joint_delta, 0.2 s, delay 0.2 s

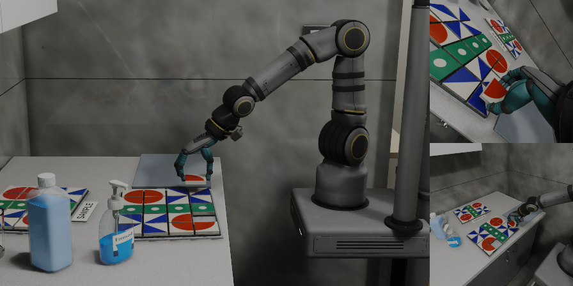R joints -37 -8 -27 132 -24 20 27, 436 55 964, 0 -1 -100, 100 3 0, 46, tips 13 10 105, 18 69 105, 3 69 105. Torso joints 518. Base. Camera 416 1590 1490, -2 -96 -27, -100 2 1

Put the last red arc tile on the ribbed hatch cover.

R470573693444342564834485t501512499i500492499m500496499 B500500500
